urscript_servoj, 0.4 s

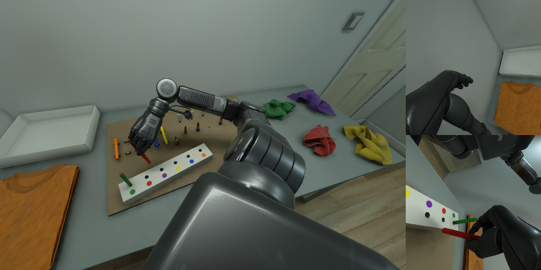R joints 21 62 -14 111 121 -77 -105, 371 -225 944, 38 47 -80, -53 81 23, 1, tips 16 36 124, 17 58 125, 7 45 63, -10 42 56, -22 42 51. L joints 122 17 -52 58 63 -115 33, 524 152 1372, 0 0 -100, -100 0 0, 96, tips 15 12 123, 21 -106 124, 4 -106 125, -13 -107 122, -28 -104 102. Torso joints 281. Base. Head -61 48. Camera 55 -70 1369, 29 -58 -76, -87 -49 4
servoj([0.3642, 1.0840, -0.2476, 1.9450, 2.1098, -1.3384, -1.8239]) # right
rq_move(253) # right
set_thumb([0.016, 0.036, 0.124]) # right
set_index([0.017, 0.058, 0.125]) # right
set_middle([0.007, 0.045, 0.063]) # right
set_ring([-0.010, 0.042, 0.056]) # right
set_little([-0.022, 0.042, 0.051]) # right
servoj([2.1299, 0.2954, -0.9096, 1.0154, 1.0984, -2.0091, 0.5707]) # left
rq_move(0) # left
set_thumb([0.015, 0.012, 0.123]) # left
set_index([0.021, -0.106, 0.124]) # left
set_middle([0.004, -0.106, 0.125]) # left
set_ring([-0.013, -0.107, 0.122]) # left
set_little([-0.028, -0.104, 0.102]) # left
set_torso([0.281])
set_base([0.000, 0.000, 0.0000])
set_head([-1.0560, 0.8327])

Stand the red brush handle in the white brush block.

servoj([0.2399, 1.0817, -0.1615, 2.0624, 2.1192, -1.3177, -2.1066]) # right
rq_move(254) # right
set_thumb([0.018, 0.053, 0.118]) # right
set_index([0.019, 0.041, 0.119]) # right
set_middle([0.007, 0.044, 0.063]) # right
set_little([-0.021, 0.041, 0.051]) # right
servoj([2.1278, 0.2963, -0.9097, 1.0183, 1.0984, -2.0088, 0.5721]) # left
set_head([-1.0530, 0.8314])
